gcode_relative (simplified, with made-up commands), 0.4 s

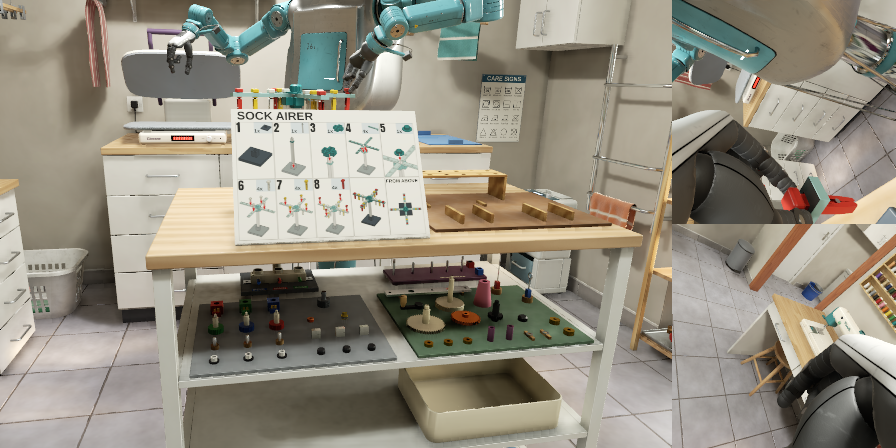R 377 -421 1235, 5 0 -100, 100 0 5, 27, tips 15 18 124, 15 76 125, 6 44 75. L 278 234 1187, 37 -23 -90, 42 91 -5, 7, tips 15 -31 124, 15 -62 125, 6 -45 63. Base. Camera 1550 1126 1208, -78 -57 -27, -59 80 2

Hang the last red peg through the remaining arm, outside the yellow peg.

T1 G91 G1 X0.0 Y0.0 Z0.0 A0.0 B0.0 C0.0 S26.9
T2 G91 G1 X0.0 Y0.0 Z0.0 A0.0 B0.0 C0.0 S11.1
T2 M100 (thumb) 0.8 7.6 1.2
T2 M100 (index) -1.1 -9.1 1.5
